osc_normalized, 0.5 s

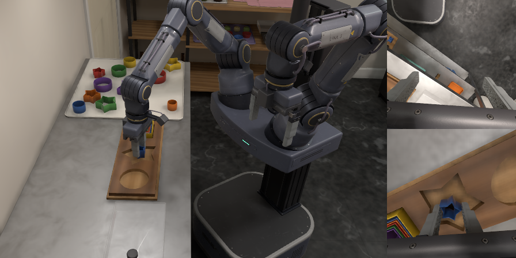R 554 -31 40, 0 0 -100, 79 61 0, 34. L 372 328 291, 0 0 -100, 0 100 0, 110. Base. Camera 953 841 833, -46 -66 -60, -84 54 4

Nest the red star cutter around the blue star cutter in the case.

[0.003, -0.006, 0.080, 0.000, 0.000, 0.000, 0.11, 0.000, 0.000, 0.000, 0.000, 0.000, 0.000, -1.00, 0.000, 0.000, 0.000]
